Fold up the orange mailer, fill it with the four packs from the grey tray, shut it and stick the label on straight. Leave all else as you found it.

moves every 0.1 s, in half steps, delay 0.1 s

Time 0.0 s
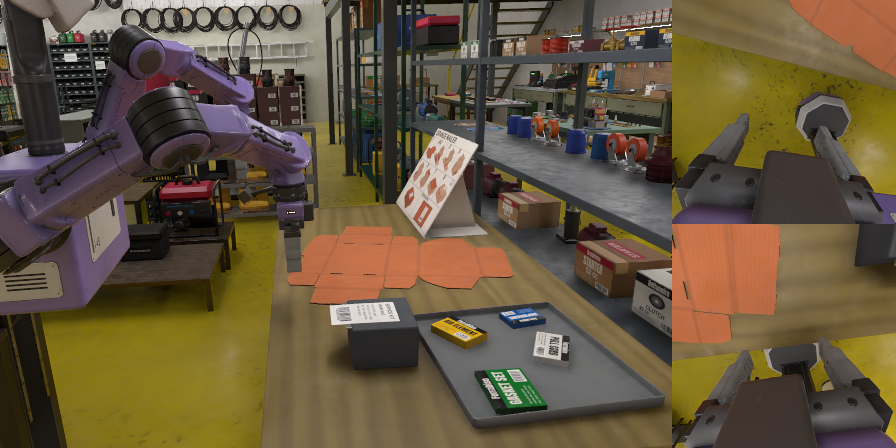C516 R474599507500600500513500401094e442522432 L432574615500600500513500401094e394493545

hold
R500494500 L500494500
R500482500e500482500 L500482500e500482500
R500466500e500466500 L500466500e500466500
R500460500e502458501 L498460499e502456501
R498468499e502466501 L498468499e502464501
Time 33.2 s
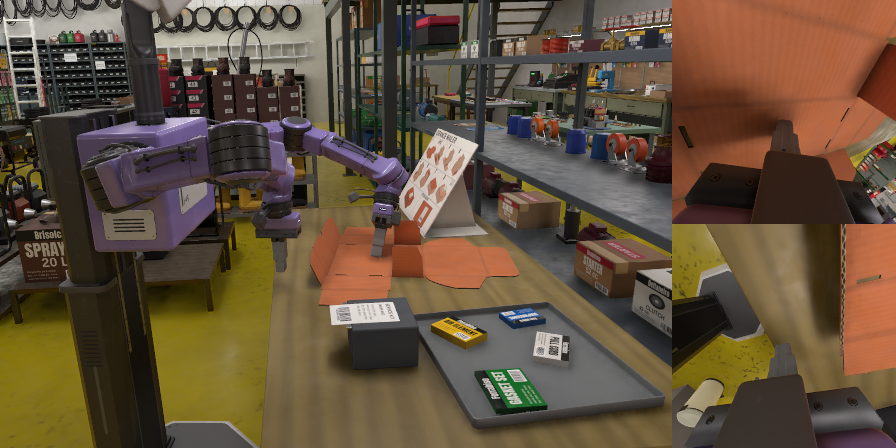C516 R464615537501600500599499485000e461535457 L521623577479590462487459410000e468551646

hold
hold
R508502500
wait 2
R504502499
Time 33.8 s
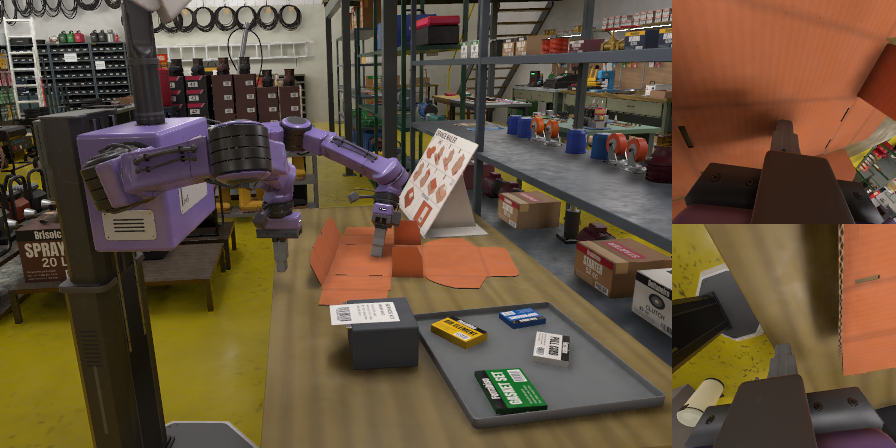C516 R464615537501600500599499485000e461535457 L521623577479590462487459410000e468551646

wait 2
R504502499500500500540
R504502501500500500540
R504502501499500502540
R502502501499500502540
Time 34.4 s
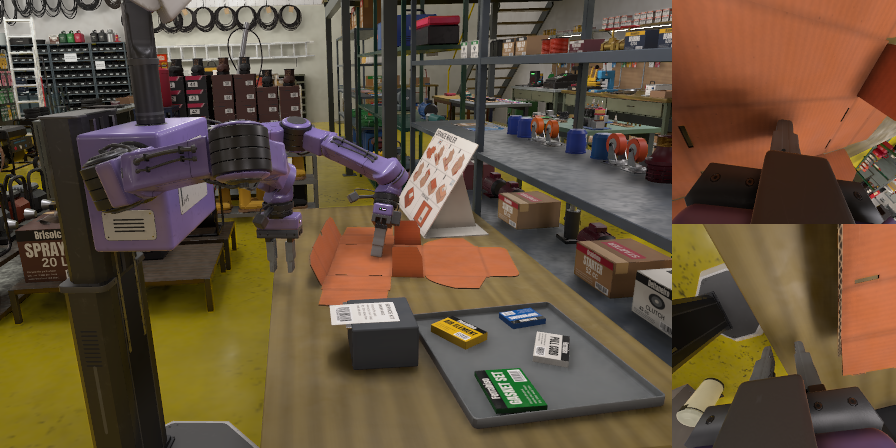C516 R464615537501600500599499485040e461535457 L521623577479590462487459410000e468551646

R502502499500500500539
hold
R504502499
hold
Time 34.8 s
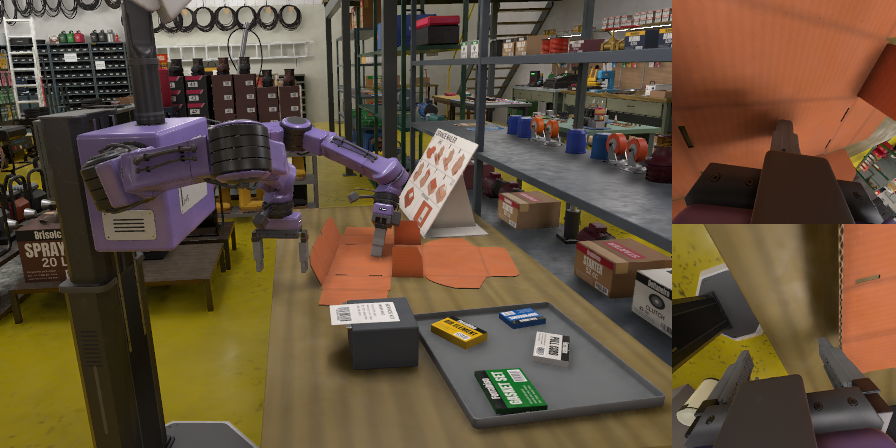C516 R464615537501600500599499485094e461535457 L521623577479590462487459410000e468551646

R511502497499498502500
R522502490499496502500
R538500484
R554498486
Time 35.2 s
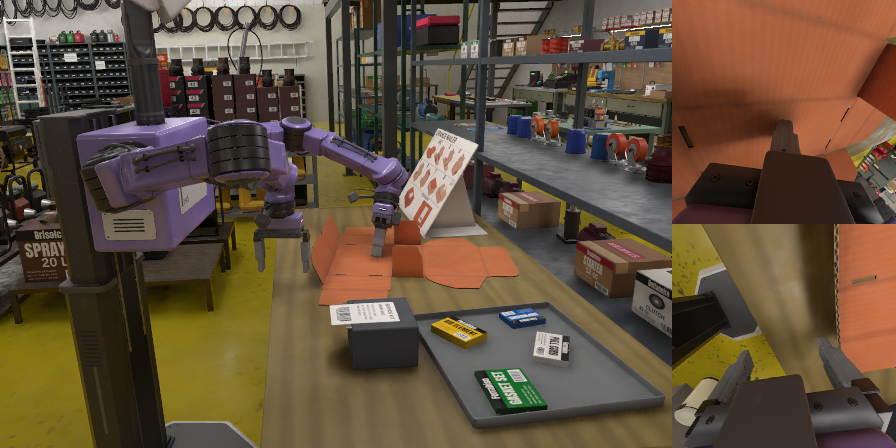C516 R466615536501600500599499486094e461535457 L521623577479590462487459410000e468551646

R566496494499498502500e501512496
R576494503
R578496518
R577496536
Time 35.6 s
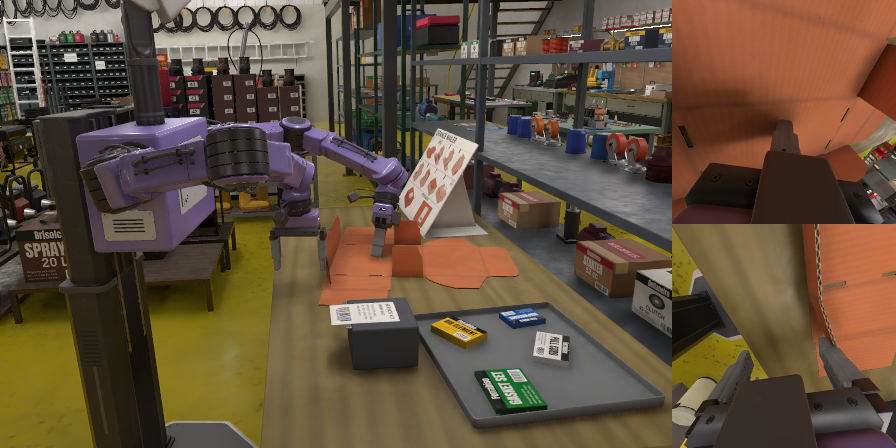C516 R477614535501600500599499487094e461536456 L521623577479590462487459410000e468551646

R570496553
R561498565e528512564
R546500571
R529502575
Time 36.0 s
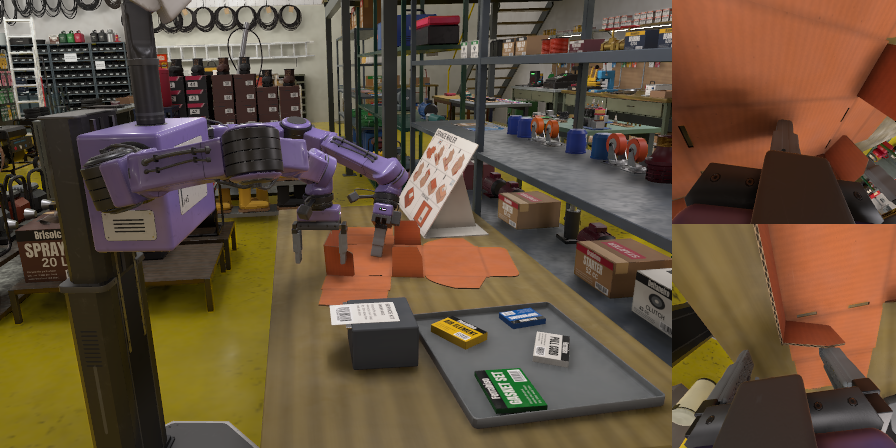C516 R488613544500600500599500487094e465537465 L521623577479590462487459410000e468551646

R508504575
R489504570e512502560
R480506555e508506544
R487504532e504504522
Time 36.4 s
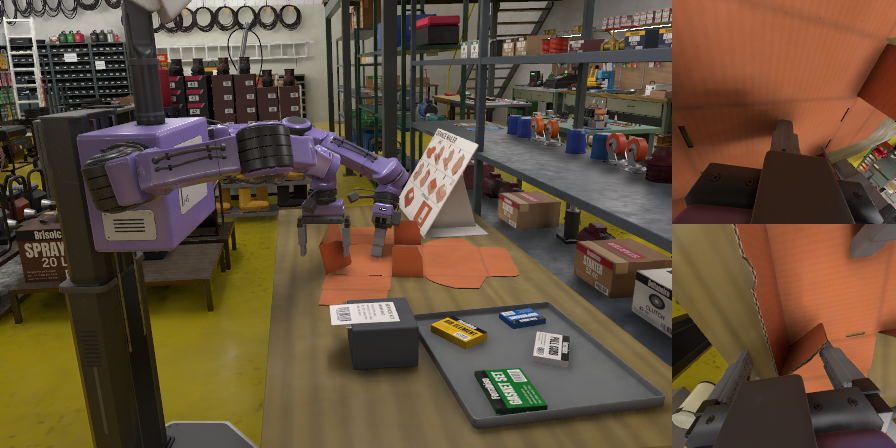C516 R488613556500600499599500487094e468537477 L521623577479590462487459410000e468551646

R494504513502500501500
hold
R502502501
hold
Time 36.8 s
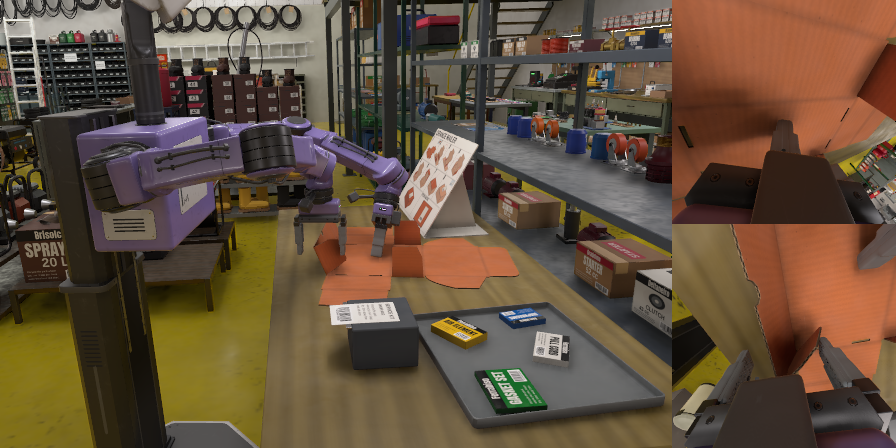C516 R486613559500600500599500487094e469538480 L521623577479590462487459410000e468551646

R504502501500500500460
R510504503500506500460
R517506505500510500460
R523506507500516500460
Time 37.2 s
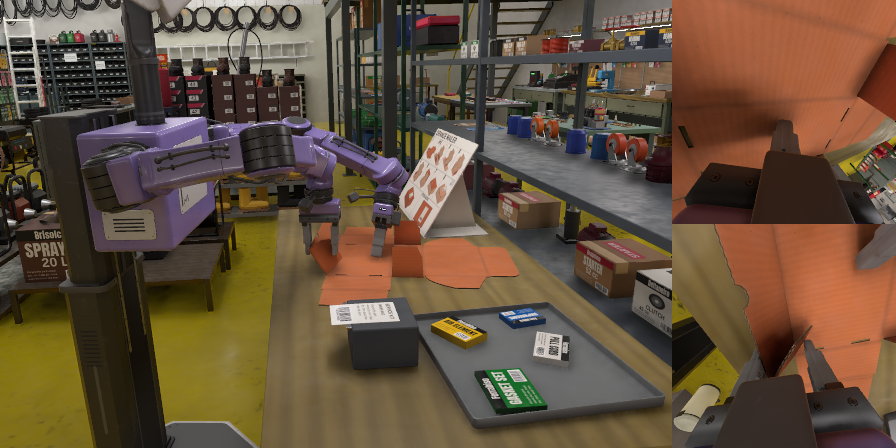C516 R487613559500600500599500486046e469538480 L521623577479590462487459410000e468551646

R529510508500518500460
R535522508499518502491
R521528512501516504495
R517530513499512504495
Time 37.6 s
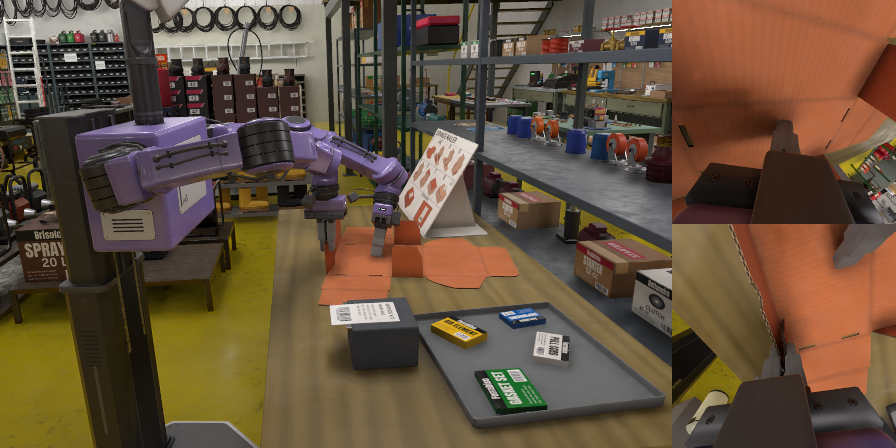C516 R491611559501600501597499476010e468536481 L521623577479590463487460409000e468551646

R515530515499508502495
R513530514498506501495
hold
hold
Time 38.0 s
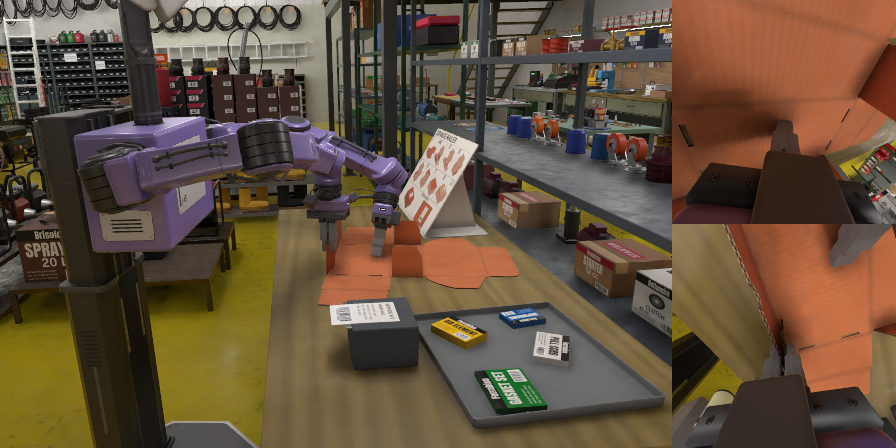C516 R491611559499600501597501474009e469537482 L521623577480591463487460409000e468551646

hold
R507524506 L496514493
R504518499 L498500493499498504500
L495478517502496499500e487486523
R504516499 L490454551507494491500e466470555
L484432585513494483500e447454576
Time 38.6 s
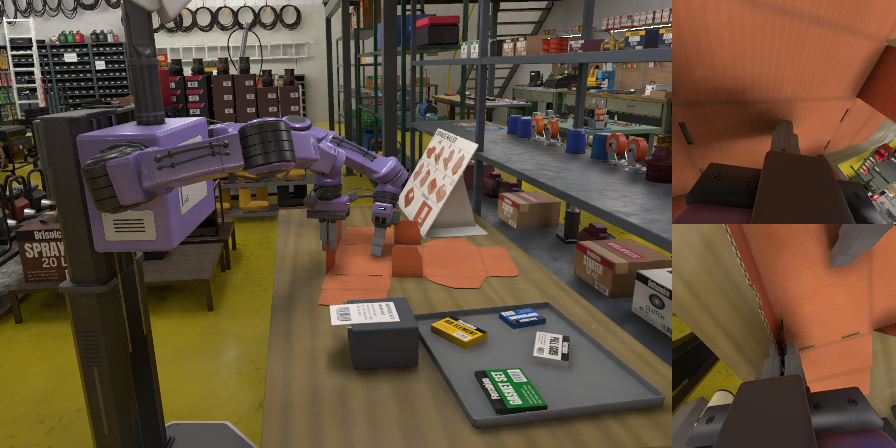C516 R491611559499600501597501474009e468536481 L521622577480591463488460409000e467550646

L480422600517494478500e432446585
L472420604522494475500e425452583
L467420607524494474500e412460583
L456432610526494476500e407474578
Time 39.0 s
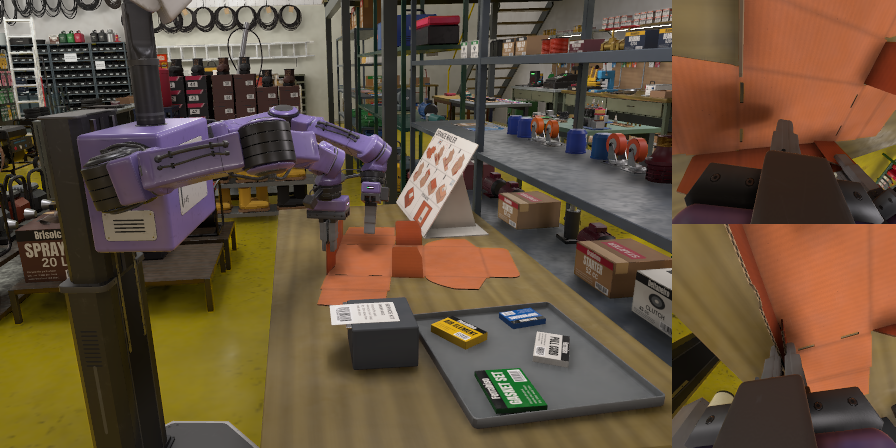C516 R492611559500600501596500473009e468536481 L517610593493595471487470405000e457542660

L447448614523494477500e397492577
L436470617522496481500e392514571
L427486617521498485500
L421506602520498489500
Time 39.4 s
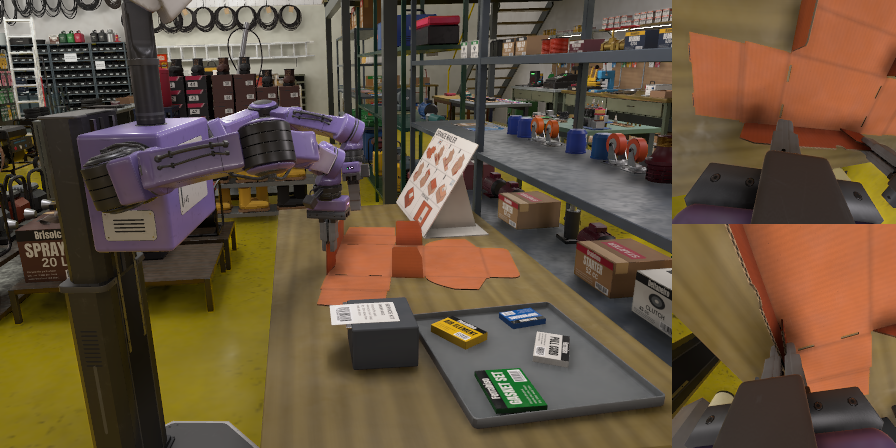C516 R492611559500600501596501473009e468536481 L508600611508598484487485402000e440540674

L419522579519498493500
L429550536516500496500
L450572500513500498500
L493574475
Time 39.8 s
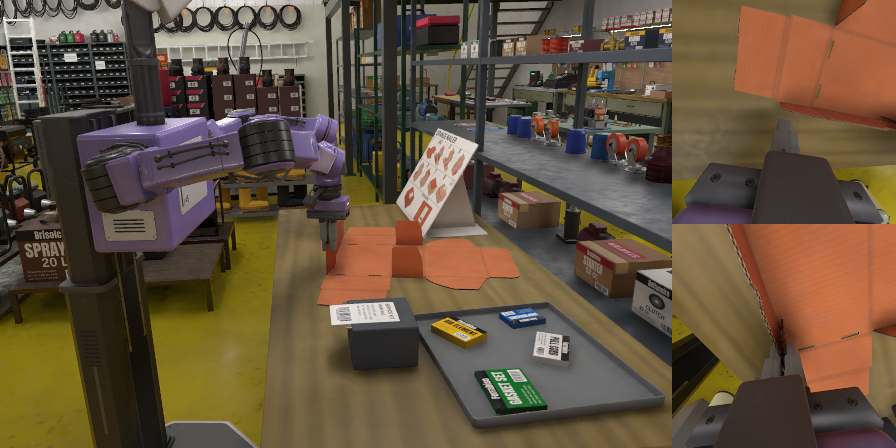C516 R492611559500600501596500473009e468536481 L494602626514599495488496401000e422547682

L535562471
L566538471
L583520472
L582506459498500501500e585478458
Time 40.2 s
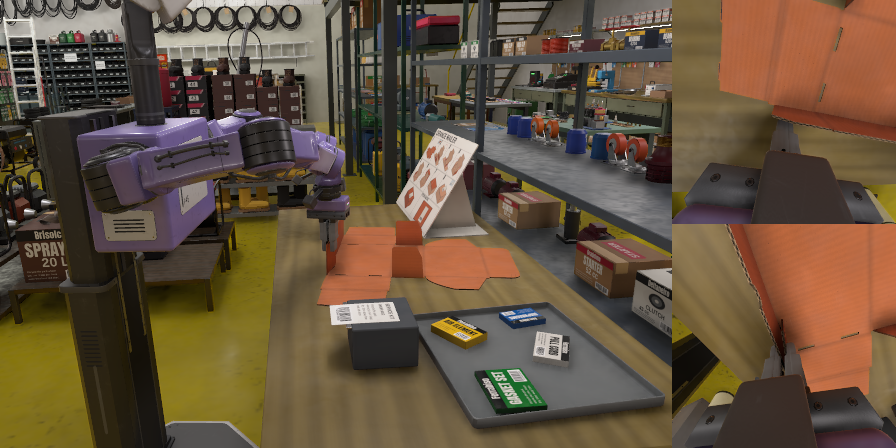C516 R492611559500600501596500473009e468536481 L497613621514599498488500401000e429545679

L573502440494500500500
L551502417487500501500
L525502405481500501500
L491502406477500502500
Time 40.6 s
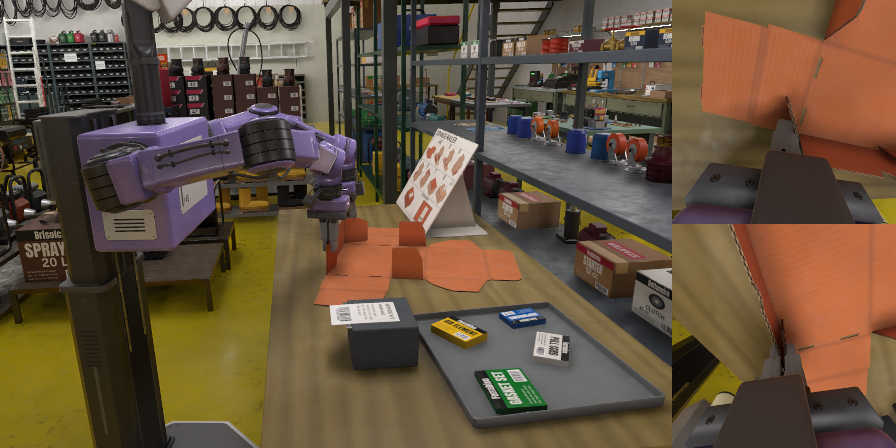C516 R492611559500600501596500471009e468536481 L509613612513599495488497401000e443542672

L468502416474500503500
L453500437479500502500e489510509
L452502457483500501500e481514515
L461502476
